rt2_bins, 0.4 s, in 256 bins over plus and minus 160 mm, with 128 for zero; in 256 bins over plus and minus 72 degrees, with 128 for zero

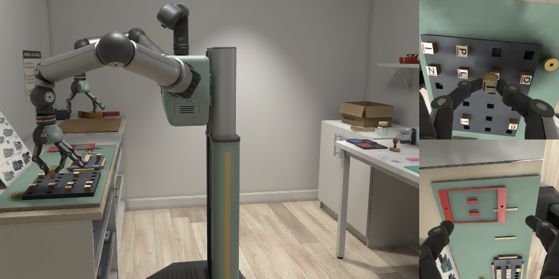R 511 -410 203, -1 -1 -100, -100 -1 1, 100, tips 0 -59 145, 23 101 130, 0 58 147, -23 102 129. L 512 354 100, -5 1 -100, 100 0 -5, 13, tips 0 17 144, 23 -97 134, 0 -14 146, -23 -97 134. Base. Camera 216 1772 454, -15 -97 -19, -99 16 0

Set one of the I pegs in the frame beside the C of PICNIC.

0 128 128 128 128 128 128 53 128 128 128 128 128 128 128 128 128 128 128 128 109 54 131 128 128 128 255 128 128 128 128 132 130 128 128 128 128 133 131 128 128 128
